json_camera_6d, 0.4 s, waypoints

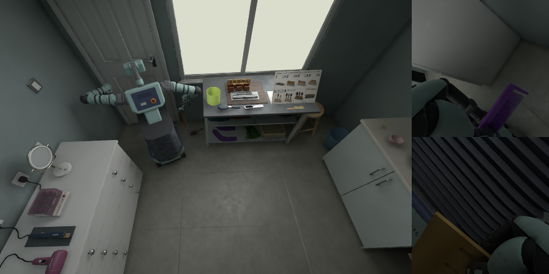R -301 -296 2143, 7 69 72, -82 45 -35, 0, tips 11 34 104, 17 45 105, 2 46 105. L -1018 -363 1949, 23 42 88, -2 -90 43, 0, tips 13 -31 104, 18 -41 105, 4 -42 106. Base. Camera 1996, -4 -57 -82
{"right": {"position": [-0.301, -0.296, 2.143], "rotation": [0.565, 0.570, -0.597, -0.822, 0.447, -0.352], "gripper": 0.000, "thumb": [0.011, 0.034, 0.104], "index": [0.017, 0.045, 0.105], "middle": [0.002, 0.046, 0.105]}, "left": {"position": [-1.018, -0.363, 1.949], "rotation": [-0.972, 0.122, 0.200, -0.023, -0.901, 0.433], "gripper": 0.000, "thumb": [0.013, -0.031, 0.104], "index": [0.018, -0.041, 0.105], "middle": [0.004, -0.042, 0.106]}, "base": [0.000, 0.000, 0.000]}

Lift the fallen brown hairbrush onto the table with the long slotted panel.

{"right": {"position": [-0.299, -0.282, 2.197], "rotation": [0.561, 0.567, -0.603, -0.822, 0.471, -0.321], "gripper": 0.000, "thumb": [0.015, 0.066, 0.085], "index": [0.016, 0.024, 0.094], "middle": [0.004, 0.033, 0.099]}, "left": {"position": [-1.018, -0.362, 1.950], "rotation": [-0.972, 0.122, 0.201, -0.023, -0.901, 0.434], "gripper": 0.000, "thumb": [0.014, -0.043, 0.100], "index": [0.017, -0.036, 0.104], "middle": [0.004, -0.038, 0.104]}, "base": [0.000, 0.000, 0.000]}
